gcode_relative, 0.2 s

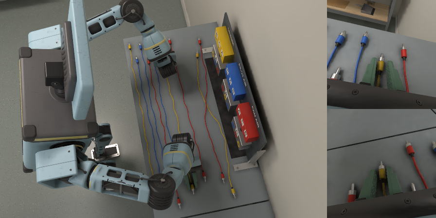R 490 -347 15, 5 -81 -58, -100 -6 -1, 22. L 482 339 16, 0 82 -58, 100 -1 -1, 21. Base. Camera 375 -564 1553, 3 36 -93, 98 -18 -3

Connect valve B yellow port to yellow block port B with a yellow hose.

T1 G91 G1 X-0.7 Y-0.2 Z-0.1 A0.0 B0.0 C0.0 S0.0
T2 G91 G1 X-0.5 Y-0.2 Z0.0 A0.1 B0.1 C0.1 S0.0
